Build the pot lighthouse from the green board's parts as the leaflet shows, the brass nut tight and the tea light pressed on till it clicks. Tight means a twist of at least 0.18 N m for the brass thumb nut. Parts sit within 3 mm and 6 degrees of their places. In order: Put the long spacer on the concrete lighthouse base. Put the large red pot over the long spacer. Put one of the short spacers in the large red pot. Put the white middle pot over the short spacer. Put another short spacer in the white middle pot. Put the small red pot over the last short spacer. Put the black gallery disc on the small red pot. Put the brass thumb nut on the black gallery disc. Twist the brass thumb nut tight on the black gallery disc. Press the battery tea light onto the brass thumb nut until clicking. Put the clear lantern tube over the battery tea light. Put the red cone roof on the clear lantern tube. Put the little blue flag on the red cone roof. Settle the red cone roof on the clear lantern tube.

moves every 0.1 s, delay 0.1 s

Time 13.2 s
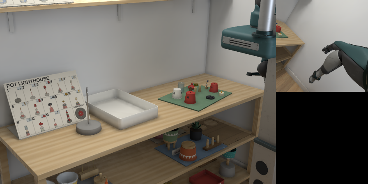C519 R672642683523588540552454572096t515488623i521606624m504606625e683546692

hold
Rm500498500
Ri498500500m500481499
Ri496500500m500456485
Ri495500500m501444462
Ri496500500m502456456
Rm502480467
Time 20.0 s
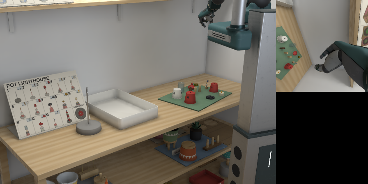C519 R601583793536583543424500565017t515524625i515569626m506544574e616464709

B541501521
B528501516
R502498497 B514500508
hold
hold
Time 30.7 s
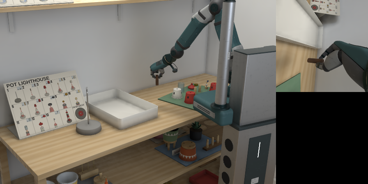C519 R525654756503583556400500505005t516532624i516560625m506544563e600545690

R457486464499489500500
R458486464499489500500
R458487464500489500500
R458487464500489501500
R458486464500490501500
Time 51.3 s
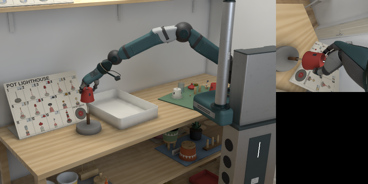C519 R434651681471585544416499446037t515511624i515583626m506544569e555573673

hold
hold
R500505500
R500513500
R500522500
R501530500
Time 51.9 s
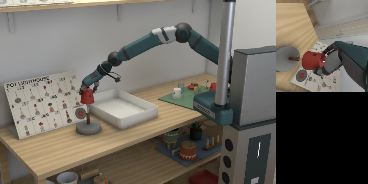C519 R434655681471585544416499446037t515511624i515583626m506544569e553575673

R501538500
R500541500
R500540500
R500536500500500500500
R500528500
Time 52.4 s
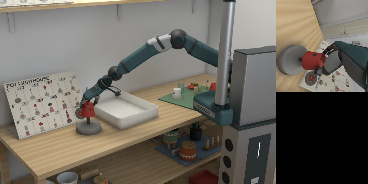C519 R434676681471585544416500446037t515511624i515583626m506544569e547585674

R501520500
R501514500
R500509500t501502500i500498500
R500505499t500501500i500499500
Rt500499500i500501500
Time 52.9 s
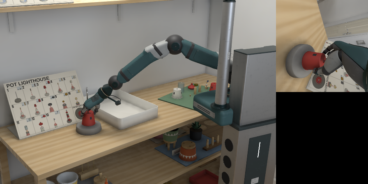C519 R435685681471585544416500446037t515511624i515583626m506544569e545589674

Rt500497500i500503500
R500499500t500494500i500505500
Rt500493500i500506500m500500502
Rt500495500i500504500m500500504
Ri500501500
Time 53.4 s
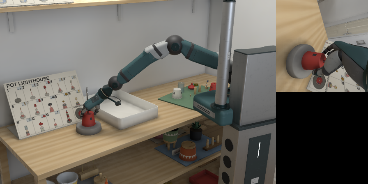C519 R434685681471585544416500446046t515505625i515589626m506544570e545589674

hold
Rm500500503
Rm499500503
Rm499500504
hold
R500500500
R502497496m500501503
R506492491500499499500m500502503
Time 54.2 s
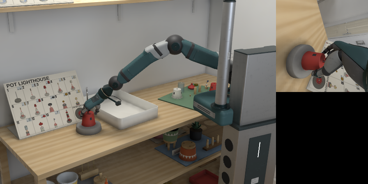C519 R435684681470585544416499445047t515504624i515589626m506543575e546588673

R511484484500498499500m500501500
R513474480500497500500m500500499
R513464480500497500500m500499498
R513456483500497500500t500505500i500495500
R517453488t500511500i500489500
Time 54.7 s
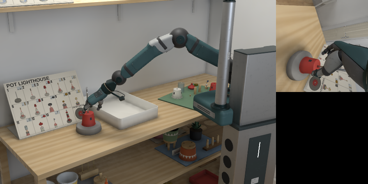C519 R441671672468585543419499441047t515504624i515589626m506544575e554574670

R522456496t500511500i500489500
R529469511500502499500t500511500i500489500
R535484525500504499500t500509500i500489500
R538496533500506499500t500509500i500495500
R537503537500507499500t500507500i500494500
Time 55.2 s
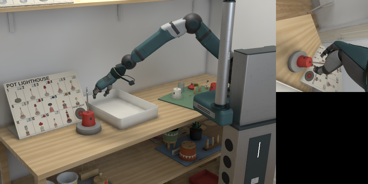C519 R456654676469585544418499443024t515519625i515573626m506543574e569558672

R536506539500507500500t500501499i500495499m500500499
R536507540500507500500t500502500i500497500m500501500
R537506540500508499500t500503499i500496499m500501499
R537506540500508499500t500502500i500501500m500500501
R536506540501508500500t500502500i500497500m500500499
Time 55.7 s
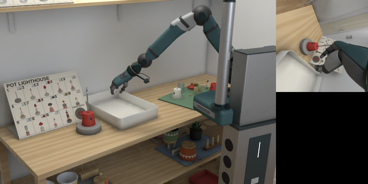C519 R476657696476585547410499455017t515524624i516568625m506544574e579551678

R536506540501509500500t500500501i500501500m500500501
R537506540500509499500
R537506539500510499500t500499500
R537506540500510500500
R537506540501510500500
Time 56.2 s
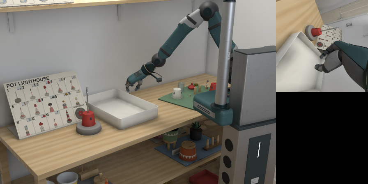C519 R497661716484585551404499471017t515525625i516569625m506544574e588548683

R536505540501510499500
R537506540500511499500
R537506541500512500500
R537506541501512500500i499500500
R537506540501512499500
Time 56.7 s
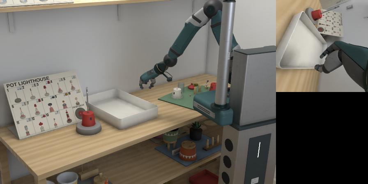C519 R517664736495585553400499492017t515524624i516569625m506544574e594546689

R537506540500512499500
R538506541501512499500
R538505541501512500500
R538505541501513500500
R538506540500513500500
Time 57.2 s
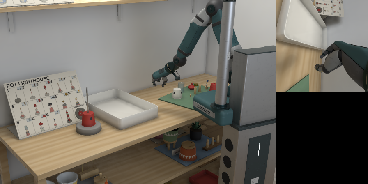C519 R537667757507584553401499514017t515524624i515569625m506544574e598547696

R538506541500512499500
R538506541501512499500
R538506541501512500500
R539506540501512500500
R539506540500512499500
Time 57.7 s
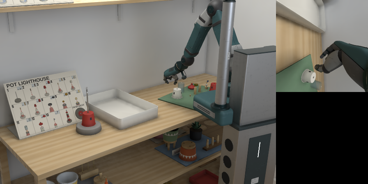C519 R557671777519584550407499536017t515524624i515569625m506544574e601550705

R538505540500511499500
R539505540501511499500
R539506540501511500500
R538506540501510500500
R538506540501510499500
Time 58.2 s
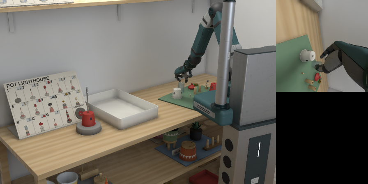C519 R578674797529584545417500555017t515524624i515569625m506544574e606554716

R537510538500509499500
R535515535500508500500
R526521527501506500500
R517526518501504500500
R509522510
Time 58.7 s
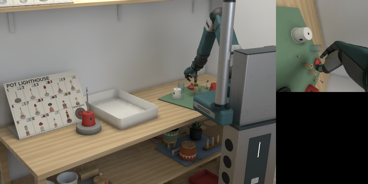C519 R594682814536584541425500567017t515524624i515569625m506544574e610564729

R505515505
R503507502
R501502501500500500500
R500500500
hold
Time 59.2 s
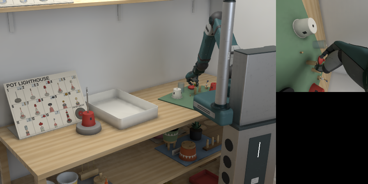C519 R596687816537584540426500568017t515524624i515569625m506544574e610567732

R500501500
R502505502
R504510504500501500500
R505514506
R505515506500501500500
R504513505500501500500
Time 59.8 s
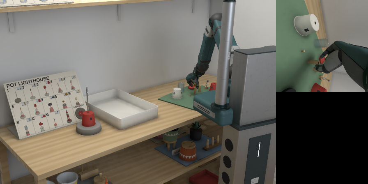C519 R598692818537584540427500568017t515524624i515569625m506544574e610571736

R503510504
R502505502
hold
hold
Rt500505500i500496500
hold
